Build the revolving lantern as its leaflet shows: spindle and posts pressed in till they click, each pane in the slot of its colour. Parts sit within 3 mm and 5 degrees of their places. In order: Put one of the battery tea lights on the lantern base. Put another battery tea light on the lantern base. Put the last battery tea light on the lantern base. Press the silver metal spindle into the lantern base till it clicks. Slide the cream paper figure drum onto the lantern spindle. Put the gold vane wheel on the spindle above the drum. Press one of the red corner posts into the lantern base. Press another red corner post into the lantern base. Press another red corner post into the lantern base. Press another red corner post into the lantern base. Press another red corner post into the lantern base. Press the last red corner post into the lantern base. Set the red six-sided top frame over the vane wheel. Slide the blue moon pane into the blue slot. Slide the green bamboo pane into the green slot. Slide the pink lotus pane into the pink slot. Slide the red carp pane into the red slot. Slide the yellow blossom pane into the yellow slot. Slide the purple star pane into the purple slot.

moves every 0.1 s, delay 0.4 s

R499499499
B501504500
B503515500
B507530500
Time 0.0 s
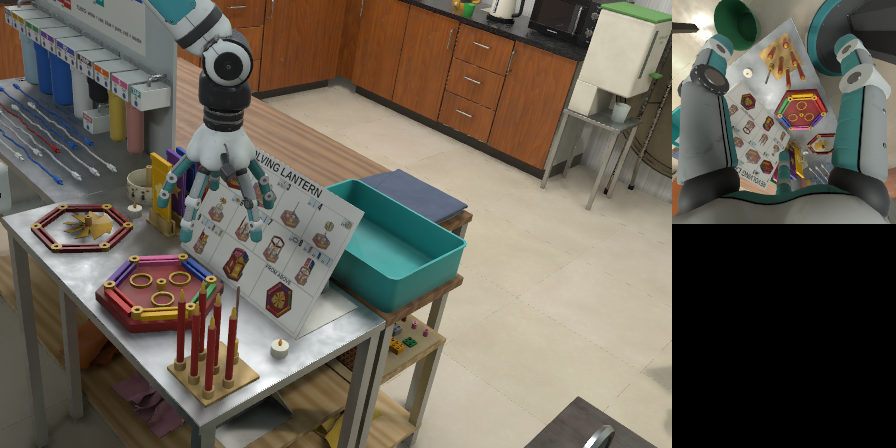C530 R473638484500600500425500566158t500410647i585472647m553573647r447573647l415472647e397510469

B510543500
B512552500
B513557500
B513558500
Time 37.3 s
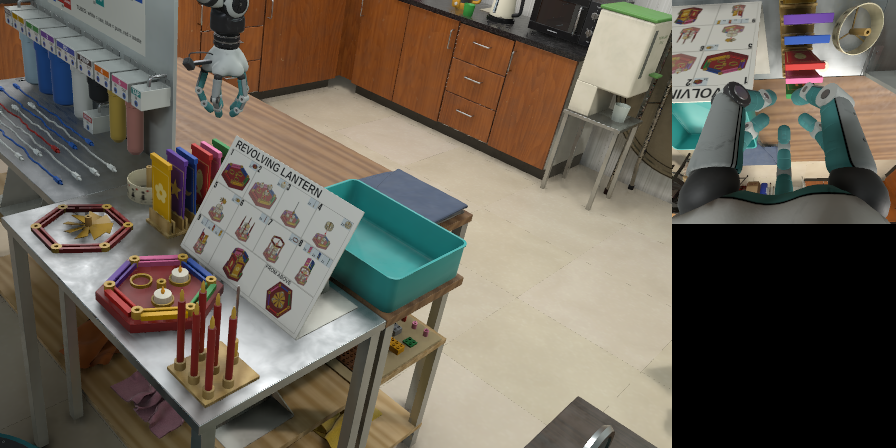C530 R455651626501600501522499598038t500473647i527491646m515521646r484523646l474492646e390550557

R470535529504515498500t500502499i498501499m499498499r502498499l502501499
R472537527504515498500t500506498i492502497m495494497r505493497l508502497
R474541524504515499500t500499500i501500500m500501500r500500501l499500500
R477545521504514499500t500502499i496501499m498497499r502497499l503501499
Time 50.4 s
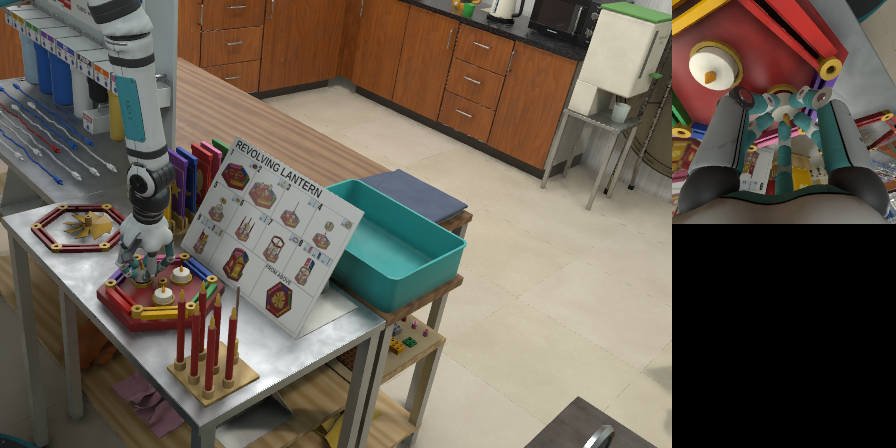C530 R428715544489598516454481587025t500478646i522493646m512517645r490516645l479493645e412555526

hold
hold
R499507501
R499504501
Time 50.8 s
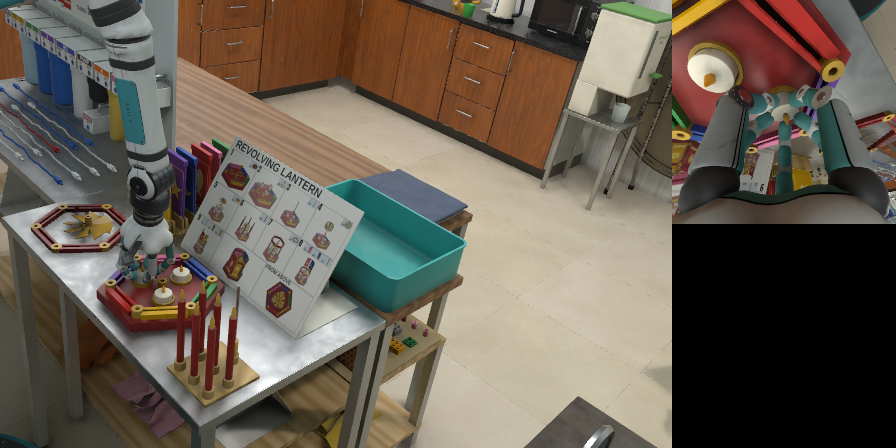C530 R429715544489598517454480587025t500477646i522491646m513516644r490516645l480493645e413555526

R500500501
R500496501
R500495501
R500495501
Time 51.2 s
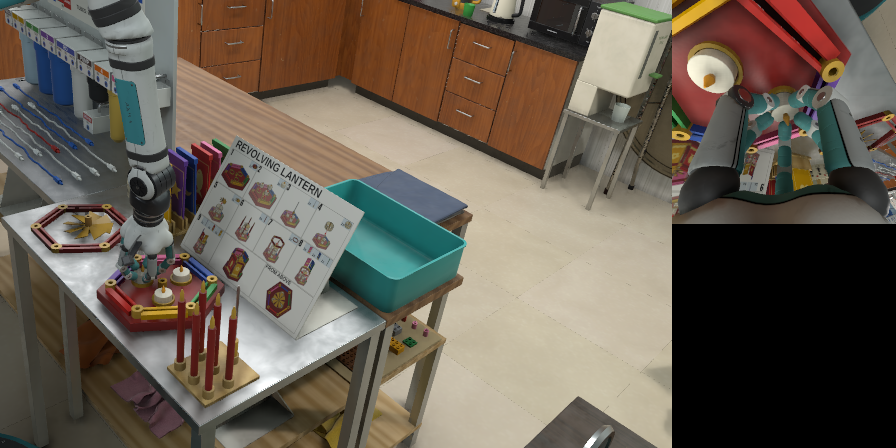C530 R429715544489598517454480587025t500478645i522492646m513516645r490516645l480493645e413555526

R500496501t500510496r509486491l515504492
hold
hold
hold
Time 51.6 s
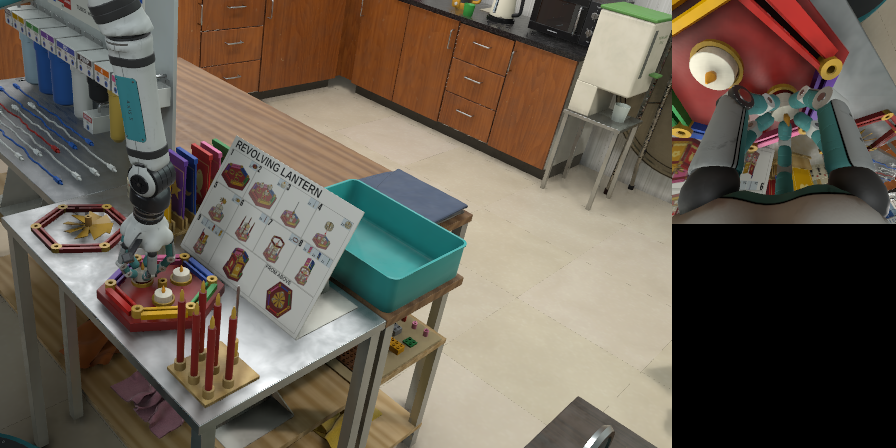C530 R429714544489598516454481587025t500479645i522493646m513517645r490516645l480494645e412554526

R500502500
R501505500
R501507501
R501510501i483505491m490487491
R501512501
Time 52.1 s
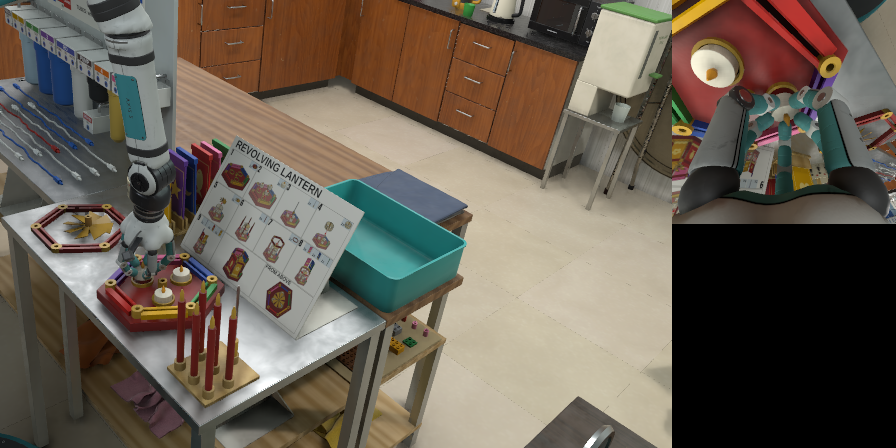C530 R429714545489598516454481587025t500479645i522493646m513517645r490517645l480494645e412553526

R500512502
R501509502
Ri482507491m490489492r507486492l514505492
hold
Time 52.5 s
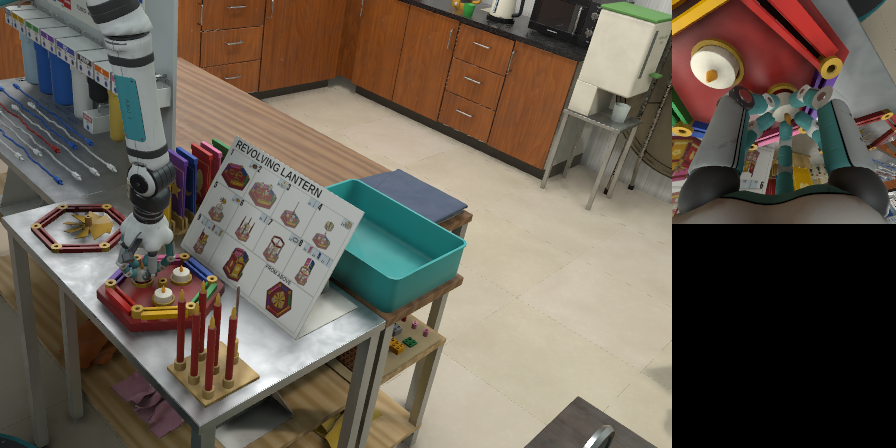C530 R429715544489598516454481587025t500478645i523492646m514516645r491517645l481494645e413555526

hold
R500506502
R500503502
R500499502
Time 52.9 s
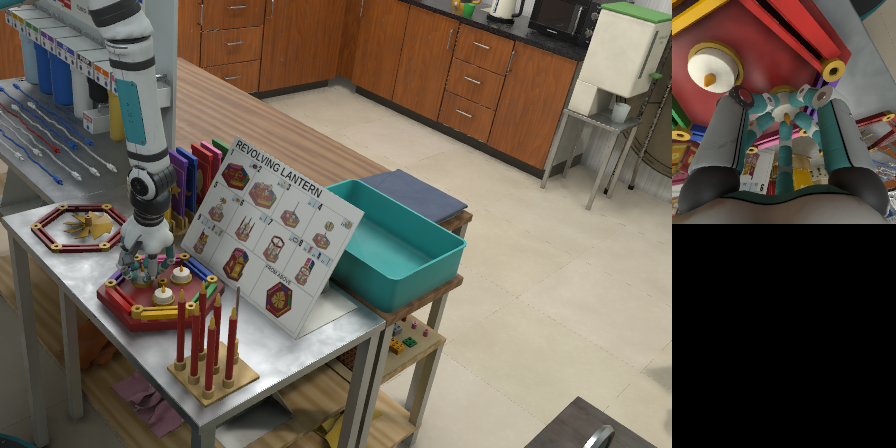C530 R429715544489598516454480587025t500478646i523491646m514516644r491516644l481493645e413555526

R500495502
R501494501
R501495501
R500497501
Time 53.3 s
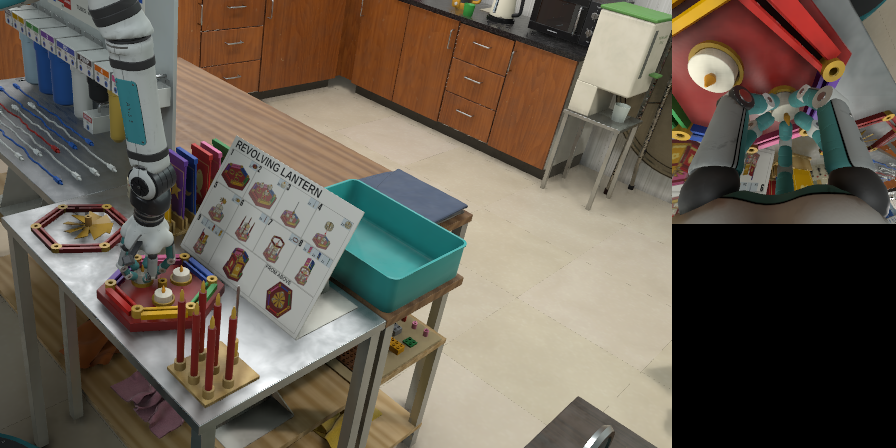C530 R429715544489598516454481587025t500478646i523492646m514516645r491517645l481493645e413555526

R500497501
Rt500510495i483505491m491487492r509486491
Rt500508496i486504493m492489493r507488492l513504493
Rt500506497i488503495m494491495r506490494l510503495
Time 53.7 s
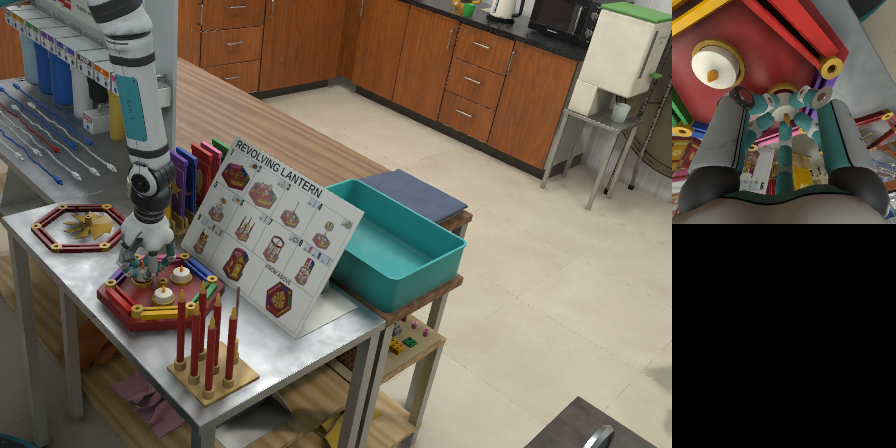C530 R429714545489598515454481587025t500478646i522493646m513517645r490517645l480494645e412553526

hold
Rr506489494
R499498497503500502500
R499496496506500503500
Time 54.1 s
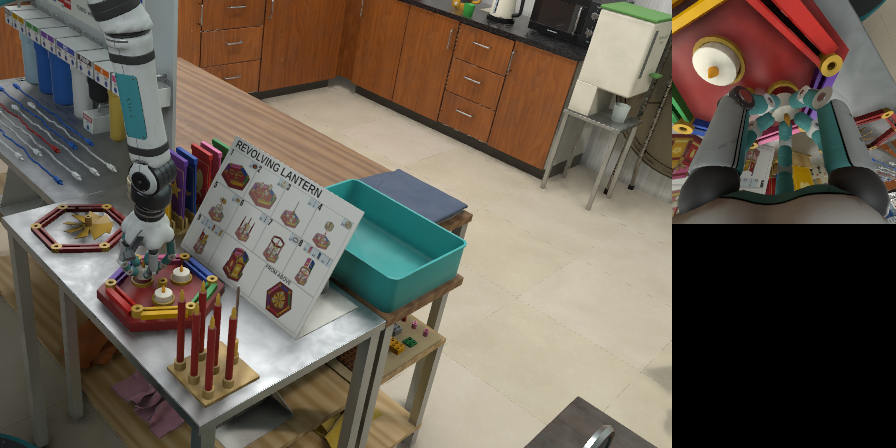C530 R429713545490598516454481587025t500479645i522493646m513517645r490517645l480494645e412553526

R500497495508500504500
R500499495508500504500
R500502496
R499503499
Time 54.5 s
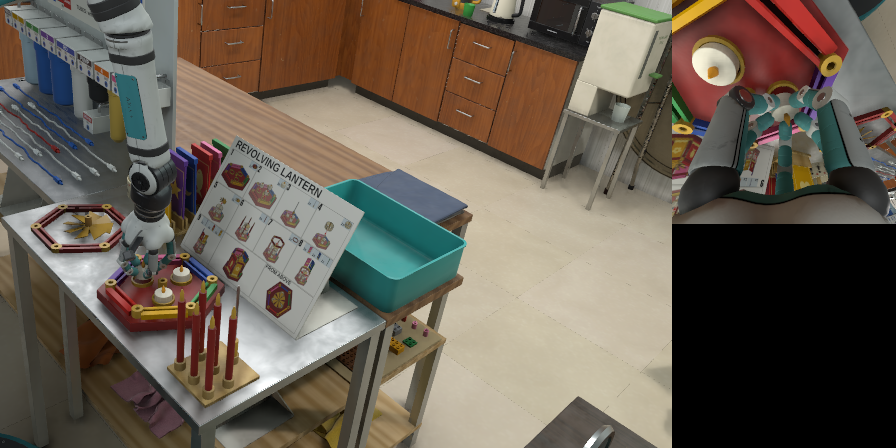C530 R429713544488598518454478586025t500478645i522492646m513517645r490517646l480494645e412553524

R499504500t500505497i488502494m494490494r507489493
R499503500
R499503499
R499503499
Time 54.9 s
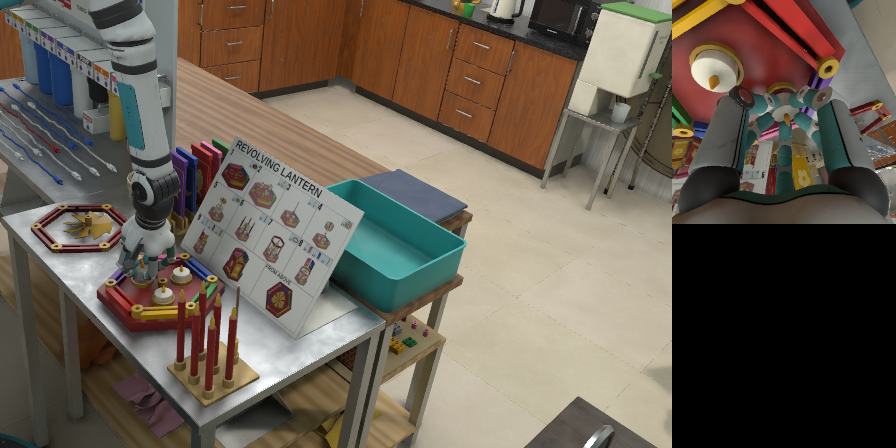C530 R429713543484595527455469584025t500478645i522492646m513517645r490517646l480494646e414555520

R499503499
R499503500t500506498r508489493l511503494
R499503500i489503495r507490493
R499502499
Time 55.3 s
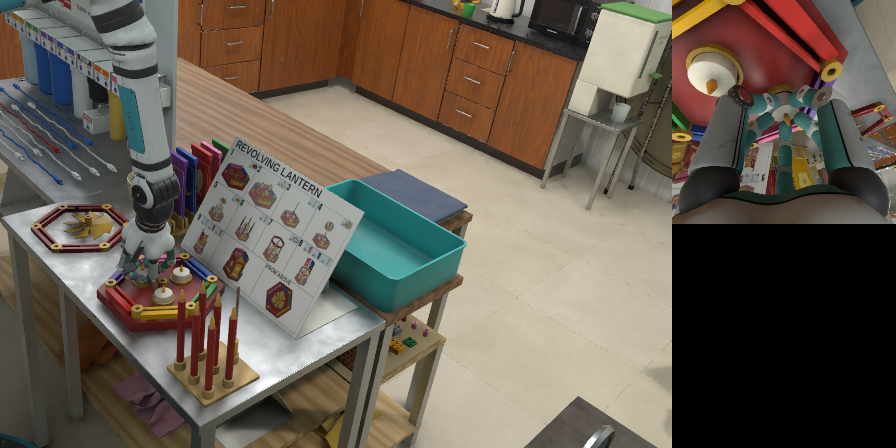C530 R429714543484595527455469584025t500478645i522492646m513516645r490517645l480494645e415556520

R499499499t500507497i487504494m493490494r508488493l512503494
hold
Rm493490493r508488492
hold
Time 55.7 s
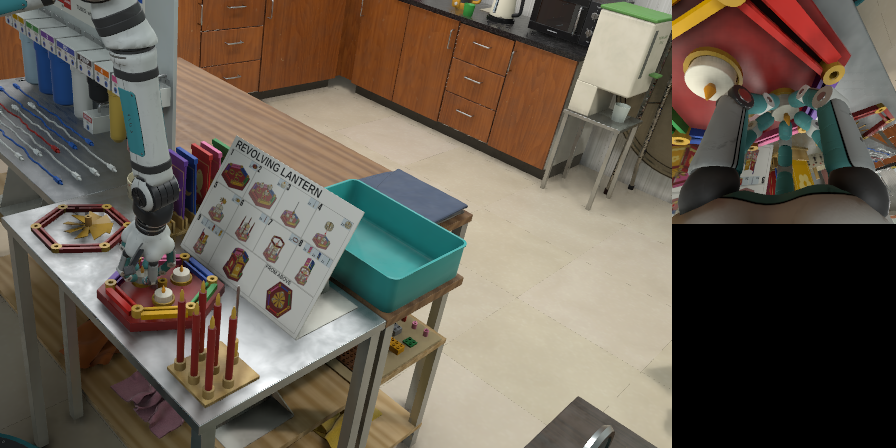C530 R429716543484595527455469584025t500478646i522491646m513516645r491516645l480493645e415557520

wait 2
Rt500504498i493502497m496495497r504494496l506502497
Rt500501500i499500500m500501500r500500501l501500500
Rt500499500i501500500r500501500l499500500
Rt500499500m501501500r499501500
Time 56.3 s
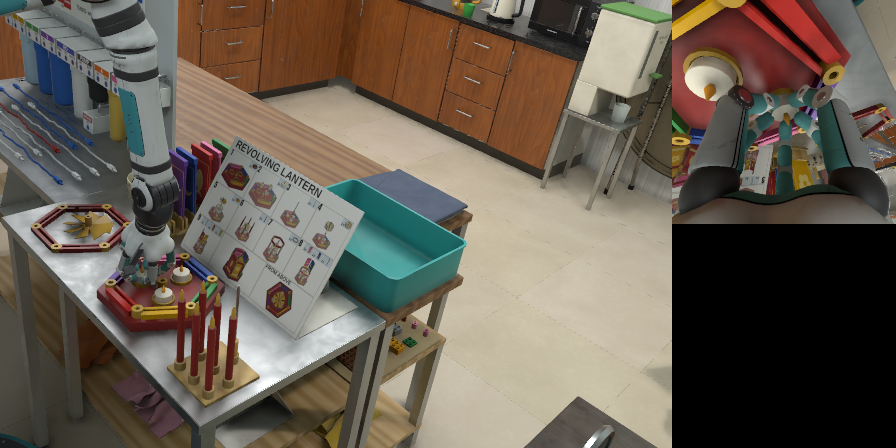C530 R429716543484595527455469584025t500478646i523491646m513516645r491516645l480493645e415557520

Rt500499500i501499500l499499500
Rt500498500m501501500r499501500
Rt500495500i504498500m503504500r497504500l495498500
Rt500495500i505499500m503506501r494506501l494498500
Ri504500500r494506501
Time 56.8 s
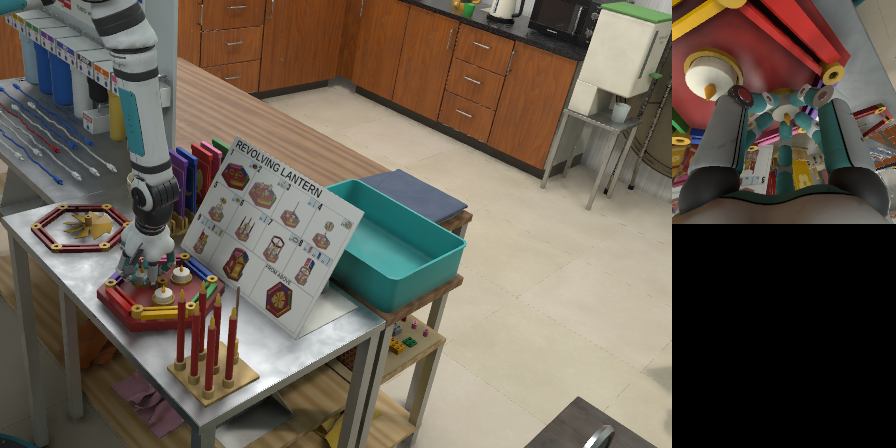C530 R429716543484595527455469584028t500476646i524491647m514517645r490517645l478493646e415557520

Rt500498501m502504501r495504501
Rl498500501
hold
hold
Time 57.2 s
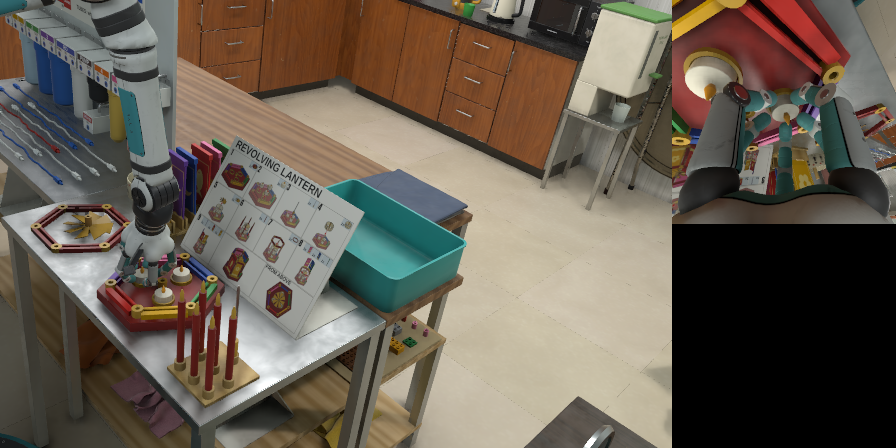C530 R429716543484595526455469584036t500472646i527490647m516520645r487521646l475491646e415557520

hold
R499496500
R499492500
R501488498t500504500i497501500m498498500r502497500l504501500
R504484495500499499500t500508500i493502500m496495500r504494500l507502500
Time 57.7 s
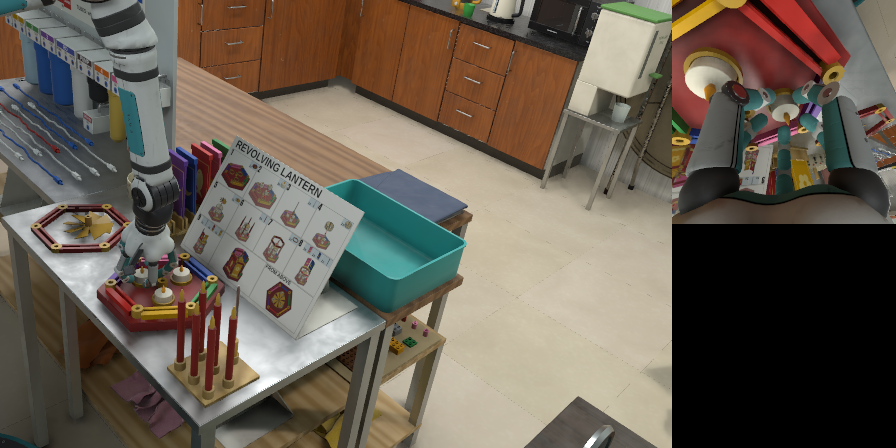C530 R429716543484595526455469584044t500470647i529490647m518524646r483525647l471491647e415557520

R509478491500497498500t500506500i490503500m494492500r506492500l506502500
R515473486499494497500t500506500i495502500m497496500r503495500l506502500
R522468480498492496500t500505500i495502500m497496500r503496500l506502500
R528465476497491496500t500503498i496501498m498497498r502497498l505501498
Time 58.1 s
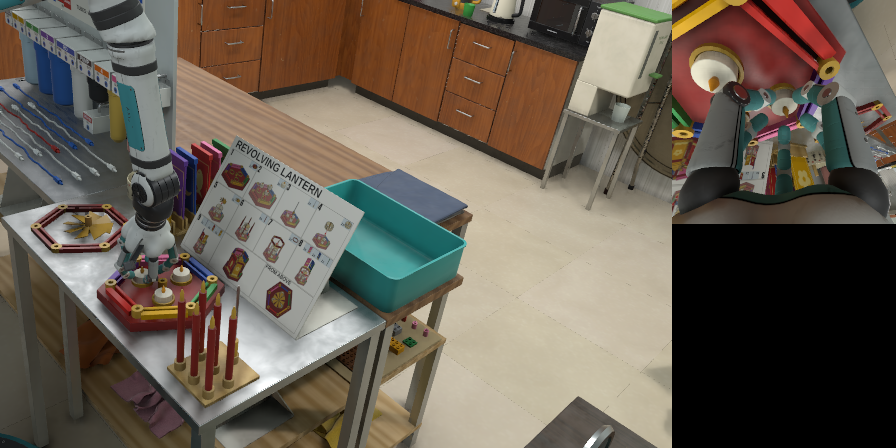C530 R429712543484595526455469584041t500472647i528491647m517523646r483523647l473491647e414555520

R532464473496491495500t500507497i490503495m494492496r506491495l510503495
R534466471496491495500t500501500i499500500m500501500r500499500l501500500
R536468470496490495500t500503500i496501499m498497499r502497499l504502499
R537470470495490495500t500506497i492503496m495493496r505494496l508503496
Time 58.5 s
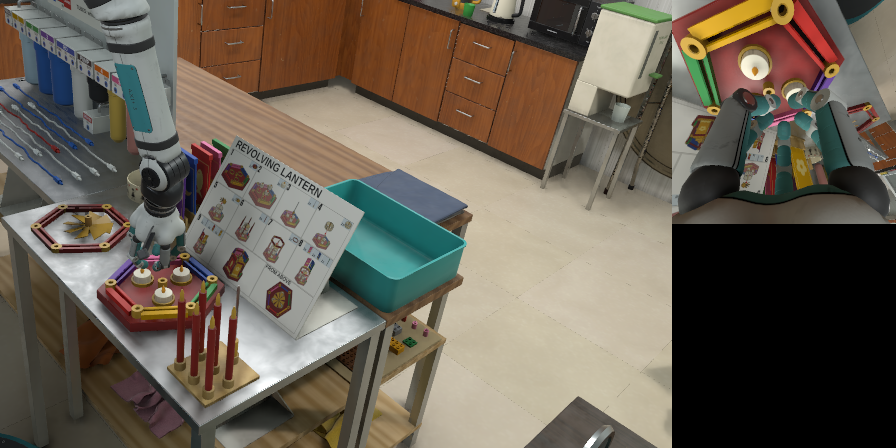C530 R437700536487596523446473580025t500480647i520493647m513517647r488517647l480494647e411546515

R537471470495490495500t500498501i502500502m501501502r498502502l497499501
R537472469495490495500
R537475468495490496500i506498503r496505503l494498503
R536479468495490496500
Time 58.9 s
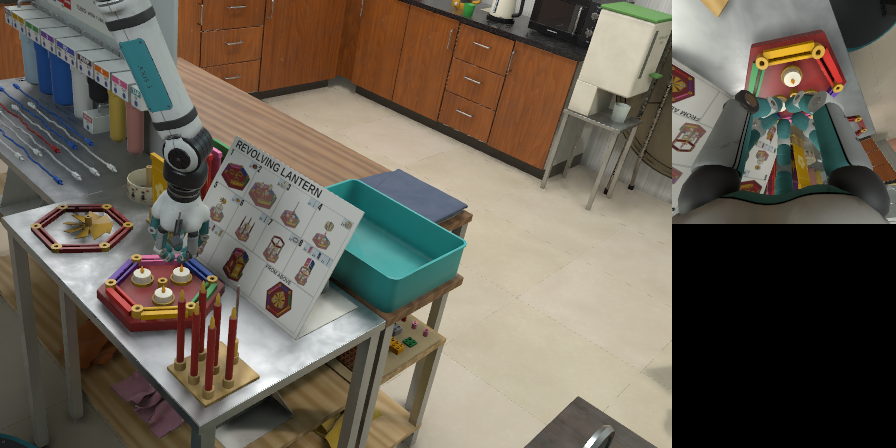C530 R454685521492599515432483572012t500486645i513496644m509512644r492511644l487496644e405536507

R534487470495491496500
R530495474496492497500
R524501478497493497500
R519504482497494498500
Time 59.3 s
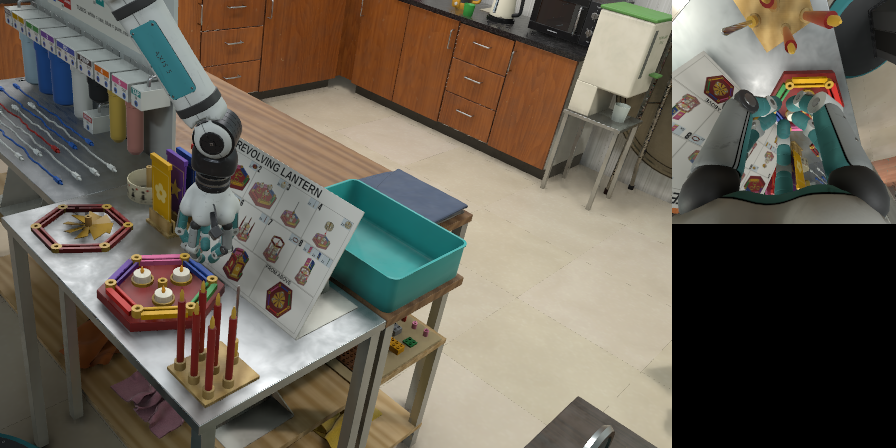C530 R470674507496600507422492562021t500481647i517494646m511515647r489515646l482494646e405535501

R513504487498495498500
R507503493499497499500
R502501497499498499500
R500501498
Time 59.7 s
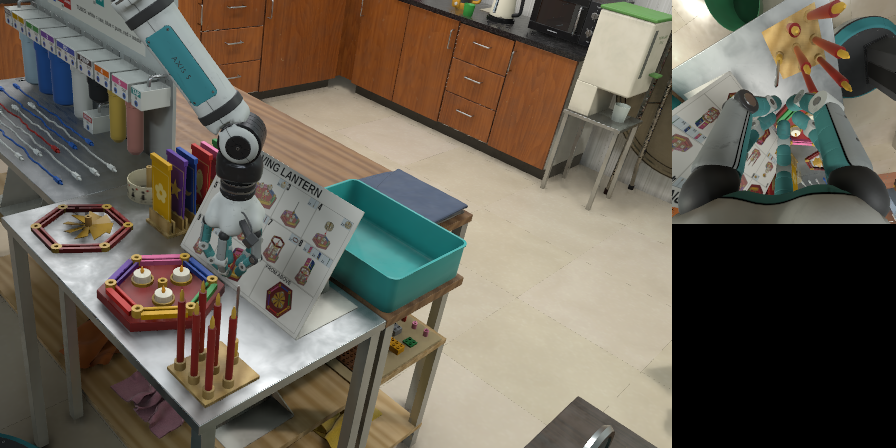C530 R481674497499600502415498553021t500481647i518494646m511515647r489515646l482494646e408540498

hold
hold
hold
hold
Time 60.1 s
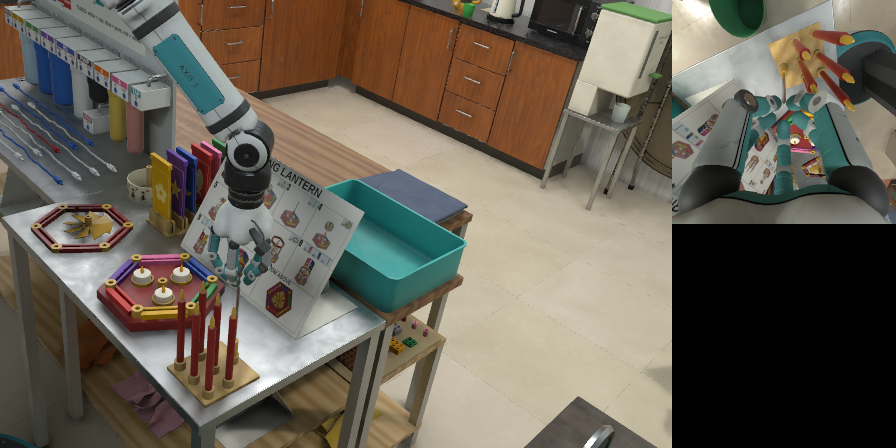C530 R483676494500600501413499550021t500481647i518494646m511515647r489515646l482494646e410542497

hold
R498498500
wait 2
R498499500
hold
R498499500
R498502500
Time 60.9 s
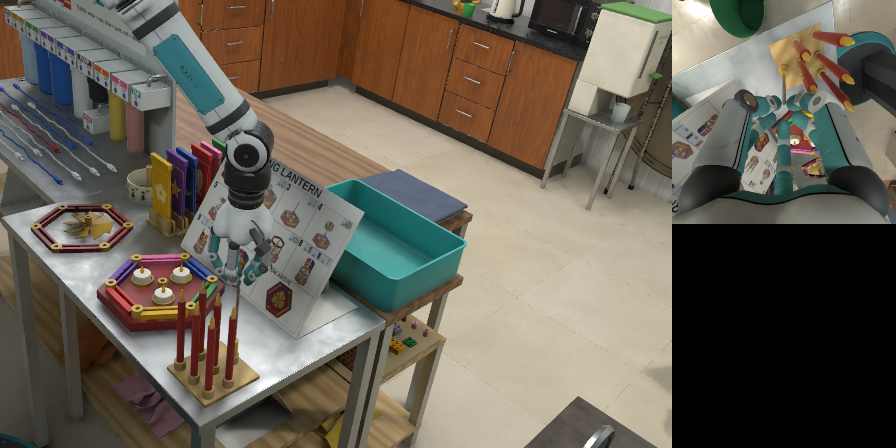C530 R483675494500600501413500550021t500481647i518494646m511515647r489515646l482494646e410542497

R499507500500499500500
R499513500
R499517499
R498518499
R498515500t500502500i499500500m499498500r501499500l501500500
R498509500t500505500i496501500m497496500r503496500l504501500
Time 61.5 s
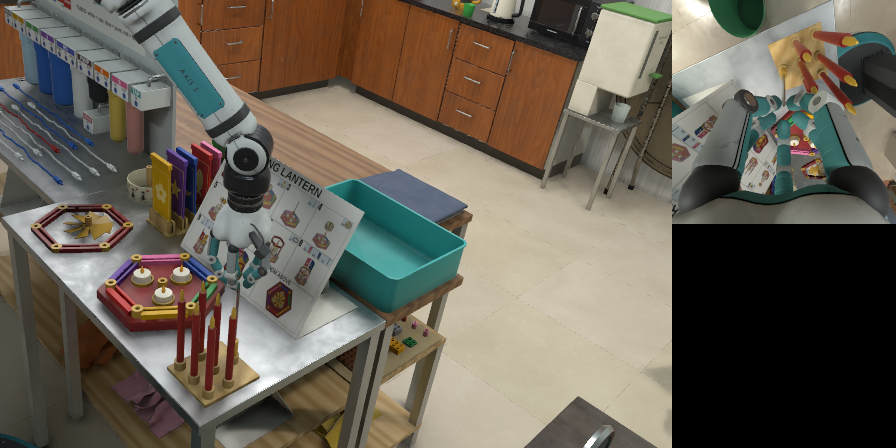C530 R483679494500600500413499549021t500481647i518494646m511515647r489515646l482494646e411544497

R499505500t500505500m497495500
Rt500505500i495502500m496495500r503496500l505502500
Rt500505500i495502500m496495500r503496500l505502500
Rt500505500i495502500m496495499r503496500l505502500
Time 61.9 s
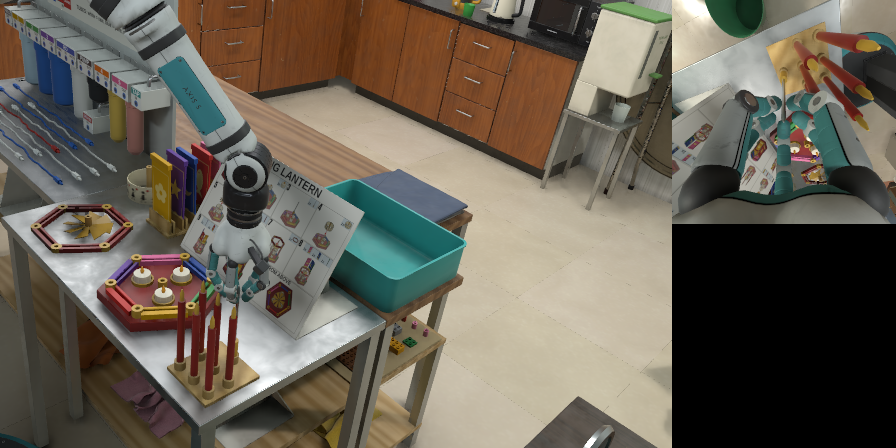C530 R483685494499600501413499549020t500482647i517494647m511514647r489515647l483494646e413548497

Rt500506500i495502500m495494501r504496500l505502500
Rt500506499i494502499m495493501r504495499l506502499
Rt500504499i491503501m496494500r505493501l508502501
Rt500506497i490503498m494491494r506491498l510503498
